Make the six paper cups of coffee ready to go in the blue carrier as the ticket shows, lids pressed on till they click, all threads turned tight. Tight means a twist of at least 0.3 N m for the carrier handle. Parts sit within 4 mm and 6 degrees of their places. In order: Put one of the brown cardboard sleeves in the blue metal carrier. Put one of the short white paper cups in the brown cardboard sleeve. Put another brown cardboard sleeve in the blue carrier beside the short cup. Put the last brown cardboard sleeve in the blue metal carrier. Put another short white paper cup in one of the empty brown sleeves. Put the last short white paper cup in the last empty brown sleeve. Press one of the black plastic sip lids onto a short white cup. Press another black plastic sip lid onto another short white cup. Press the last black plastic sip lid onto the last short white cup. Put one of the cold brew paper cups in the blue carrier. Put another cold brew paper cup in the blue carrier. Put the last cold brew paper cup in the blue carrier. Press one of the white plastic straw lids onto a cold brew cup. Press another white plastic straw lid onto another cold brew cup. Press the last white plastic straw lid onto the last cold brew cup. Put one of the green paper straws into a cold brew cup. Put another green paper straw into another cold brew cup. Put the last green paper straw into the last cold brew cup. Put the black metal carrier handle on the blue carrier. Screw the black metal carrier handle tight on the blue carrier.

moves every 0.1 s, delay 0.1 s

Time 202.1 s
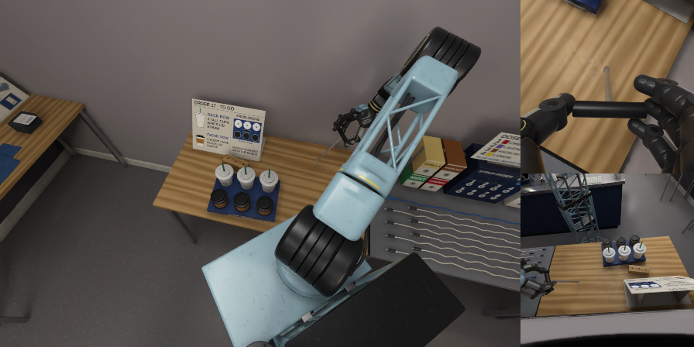C558 R598720439453588491477497597084t500449676i530540677m500556678r470539677e597576369

R472470481501492497500
R467474478501490497500
R463479475502489496500
R459484472502488496500
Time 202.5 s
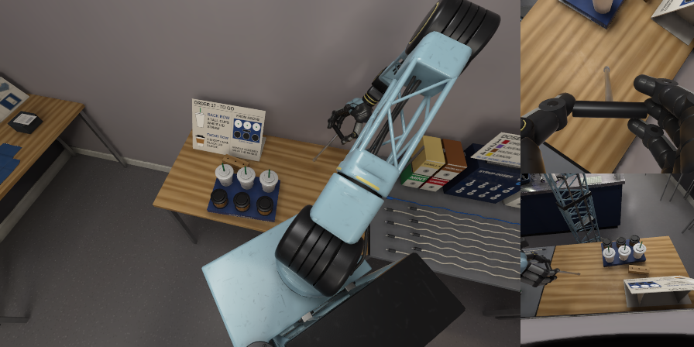C558 R586709431458590488465496594084t500449676i530540677m500556678r470539677e588560364

R455487469502487495500
R452489468502486495500
R451490468503486495500
R451491468503486495500
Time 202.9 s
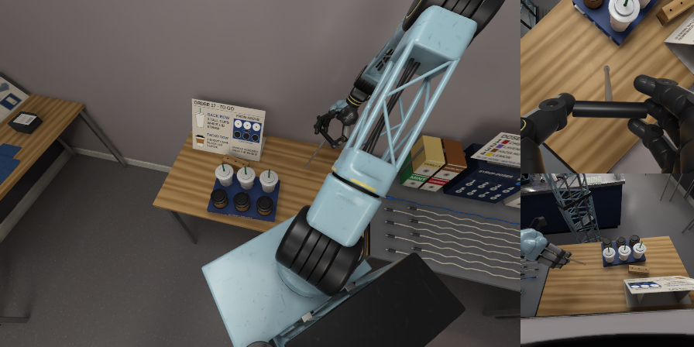C558 R568704419467593485449496586084t500449676i530540677m500556678r470539677e576545360

R451490469503486495500
R450490471503485495500
R449490473503486495500
R448490475503486495500
